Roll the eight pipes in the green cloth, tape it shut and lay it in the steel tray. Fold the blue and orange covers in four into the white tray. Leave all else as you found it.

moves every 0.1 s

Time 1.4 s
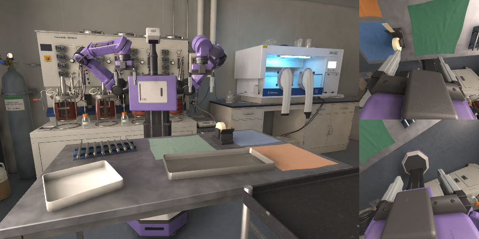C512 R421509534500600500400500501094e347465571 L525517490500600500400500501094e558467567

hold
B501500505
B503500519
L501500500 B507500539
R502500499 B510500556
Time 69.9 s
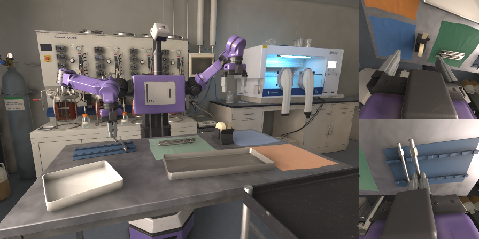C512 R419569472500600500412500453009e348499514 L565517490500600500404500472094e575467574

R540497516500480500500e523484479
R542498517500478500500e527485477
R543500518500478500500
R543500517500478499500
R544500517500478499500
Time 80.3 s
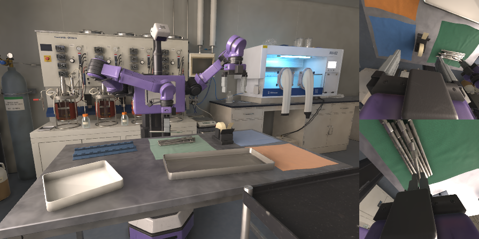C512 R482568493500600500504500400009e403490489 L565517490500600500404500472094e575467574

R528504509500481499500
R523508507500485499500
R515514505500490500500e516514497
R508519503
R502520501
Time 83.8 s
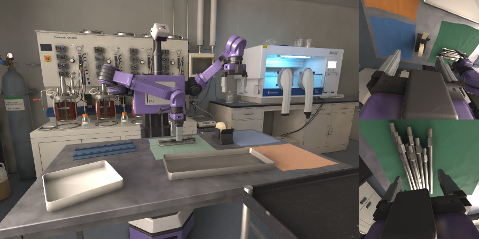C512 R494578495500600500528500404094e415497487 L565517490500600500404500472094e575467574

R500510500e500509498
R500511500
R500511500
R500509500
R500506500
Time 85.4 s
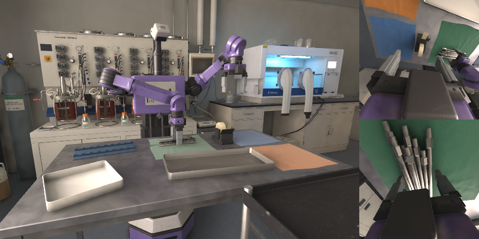C512 R495582494500600500528500404078e415501487 L565517490500600500404500472094e575468574

R501501496
R501501497500499500496
R501501497
R500500497500500500496
R500500497
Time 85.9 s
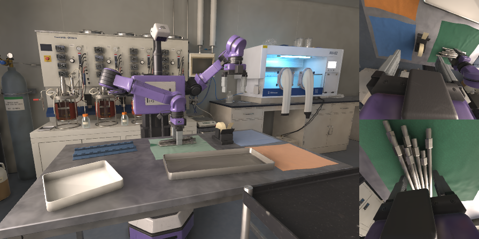C512 R495583492500600500529500404070e415501487 L565517490500600500404500472094e575468574

R501500497499500500496
R501500497
R501500496500500500496
hold
R501500497500500500496
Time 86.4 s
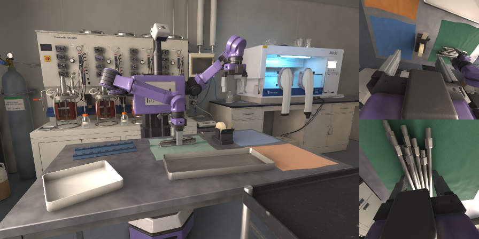C512 R495583491500600500529500404068e416501487 L565517490500600500404500472094e575468574

R501500497
R501500497
R501500497
R500500498500500500505
hold
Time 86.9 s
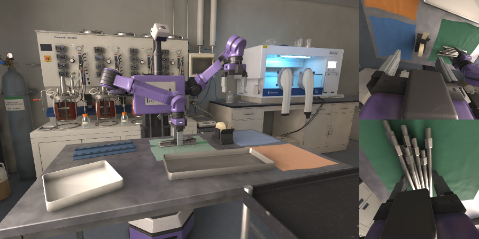C512 R496583490500600500529500404068e416501487 L565517490500600500404500472094e575468574

hold
hold
hold
hold
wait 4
R500500500500500500510
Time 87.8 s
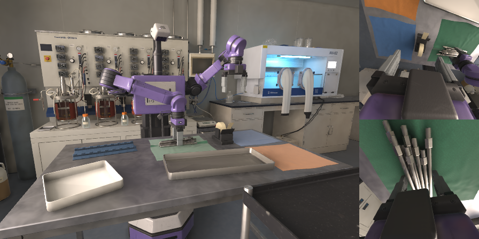C512 R496583490500600500529500404068e416501487 L565517490500600500404500472094e575468574

hold
hold
R500500500
hold
hold
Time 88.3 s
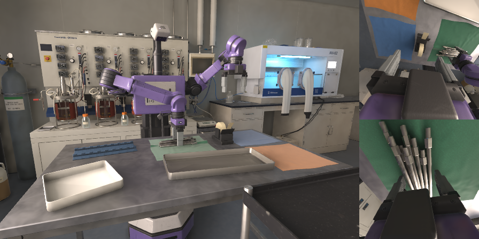C512 R496583490500600500529500404078e416502487 L565517490500600500404500472094e575468574

R500497500 L496502501500503500500
R500493500 L492505503500507500494
R500488500 L485510505500512500500
R500484500500501500500e495495500 L481513507500515500491
R500482500e496492501 L478515509500517500500
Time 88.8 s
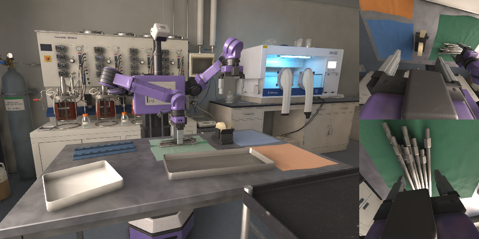C512 R496580490500600500529500404078e415500487 L561520492500600500401500483094e576468574

R500481500e496492501 L477515509500518500487
R499483501 L477515509500519500500
R498484502500500500497 L477515509500519500496
R495487504 L477516510500519500500
R493490505500500500494 L476517510500519500497
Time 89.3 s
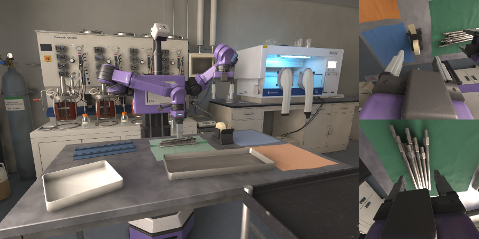C512 R495573490500600500528500404075e414496488 L553526495500600500400500508077e579471575

R490494507 L475517511500520501500e506509499
R488496507500500500497 L475517511500521501497e507510498
R487497508 L475517512500521501500e506510497
R486498508500500500497 L476517512500521500496e504508497
R486498509 L476517513500521500500e503507496
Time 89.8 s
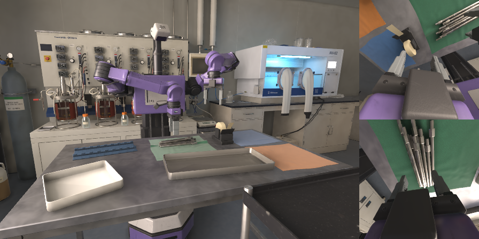C512 R490570494501600500528499404066e409494488 L541534501500600500408500540067e581474574

R486499509500500500496 L475517512500522500497e503507495
R486498509 L475517512500522500500
R486499509500500500497 L475518512500522500497
R486498509 L476517512500521500500
R486499509501500500497 L476517513500521500496
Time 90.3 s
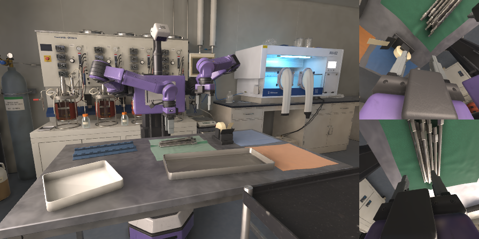C512 R484570497501600499528499404059e404492488 L530542506500600500426500568061e582477572

R486498508 L475517513500521500500
R486498508500500501496 L475517513500521501497
R486498509e489499501 L475517512501522501500e499507487
R486499509 L476517512500521501497e499508486
R487499509 L477519511500520500500e498507484
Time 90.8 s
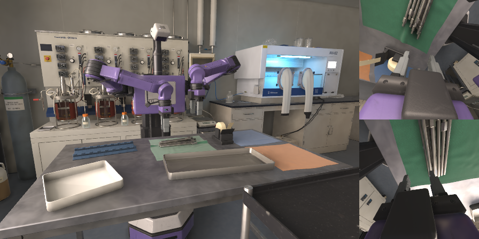C512 R478569501500600499528499404052e398491489 L520549511500600500451500587051e581479567

R488500507501500500496 L478520510500518500500e497506484
R491501506 L481521508500515500500
R493502504 L485524506500511500500
R496504503500500500500 L490527503500507500500
R498505502 L493529501500504500497
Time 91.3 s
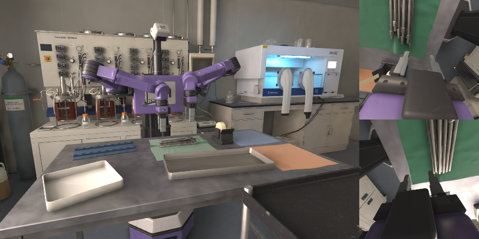C512 R474569504500600500528500404048e395491489 L512559515500600500471500596051e579481560

R499506501 L495530500
R500506500 L496530499e499514486
R500506500 L496526499
R500505500 L497520499
hold
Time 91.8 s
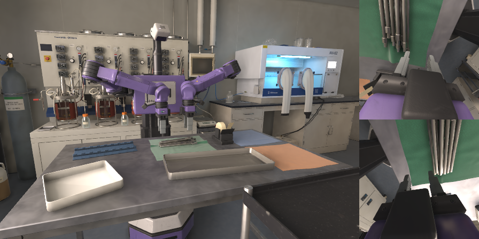C512 R474572504500600500528500404048e395492489 L510570514500600500472500596048e578486554

L499505500
hold
hold
hold
R500502500 L500502500
R500505501500500500497 L500505501500500500497
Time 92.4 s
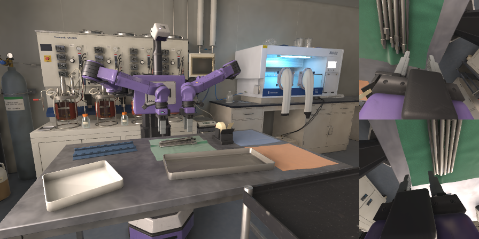C512 R474572504500600500528500404048e395492489 L510572514500600500472500596048e578487553

R500510501 L500509501
R499513502500500500497 L500512502
R499514502 L500515502
R499515502 L500515502500499501496
R499515503e503510497 L500515502
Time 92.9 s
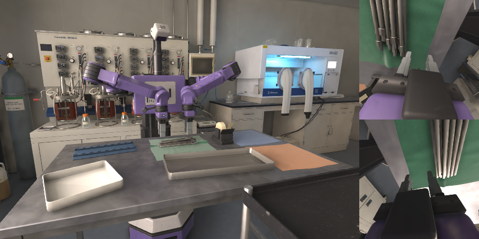C512 R474577505500600500528500404043e397494488 L510577515500600500472500596041e578489552

R499515502500500500497e502511497 L500514502
R499512502 L500513501
R500509501 L500510501
R500505501 L500506500
hold
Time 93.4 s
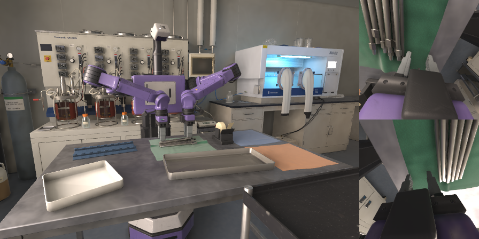C512 R474582505500600500528500404040e397498487 L510583516499600500471500596041e578491550

hold
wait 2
R500501500 L500500500
R500502500 L500501500
R500503500 L500502500
R500503500 L500503500
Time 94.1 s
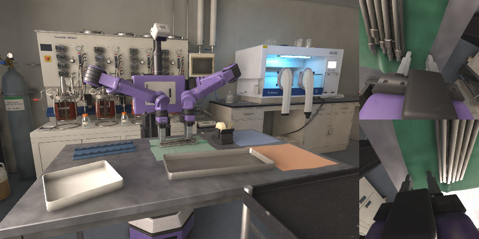C512 R474583505500600500528500404040e398498487 L510583515499600500471500596041e578491550

R500503500
R500503500
R500503500 L499501500
R500504500500500500496 L499502500500500500495
L500503500
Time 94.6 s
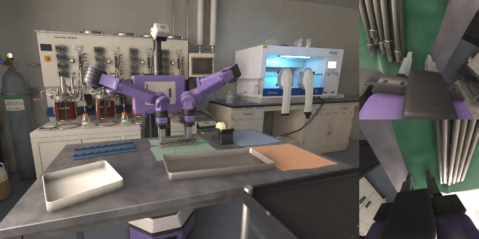C512 R474584505500600500528500404036e398499487 L510584515499600500471500596036e577492550

R500504499500500500493 L501503499500500500496
R500503498 L501504498
R500503497500500500497 L501504497500500500496
R501503496 L501504497
R501503496500500500495 L501503497500500500493
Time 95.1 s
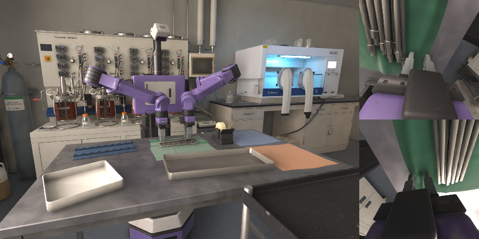C512 R474584505500600500528500404023e398499487 L510584515499600500471500596022e577492549

R501503496 L501503496
R501502497500500500496 L501503496500500500497
R501502497
R501503497500500500496 L502502497500500500496
R501503496 L502502497
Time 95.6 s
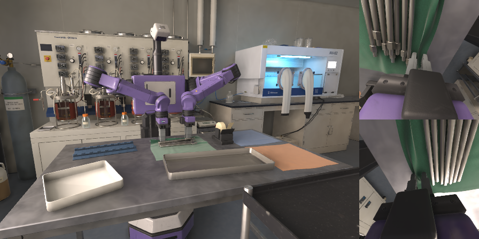C512 R474584504500600500528500404015e398499487 L510584514499600500471500596015e577492549

R501502497500500500495 L502503497500500500495
R500502496 L501503497
R500503497500500500497 L501502497500500500497
R500503496 L501503497
R501503497500499500497 L501503497500500500497
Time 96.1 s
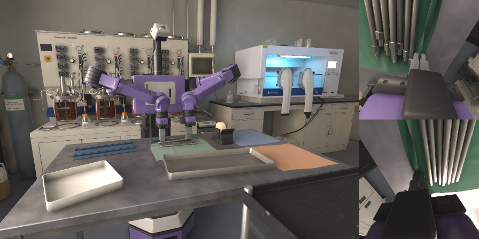C512 R475584503500600500527500404003e398499487 L511584513499600500471500596002e577492549

R501503497 L502503497
R501503497 L502503497
R500503497 L502503496
R500503497
R500503497
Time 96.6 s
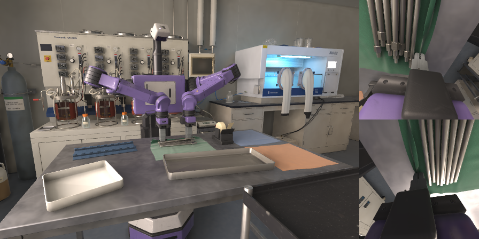C512 R475584502500600500528500404002e398499487 L511584512499600500471500596002e577492549

hold
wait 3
R500501498 L501500498
R500498498 L502498498
R500494497 L502494497
R500490497 L501490498
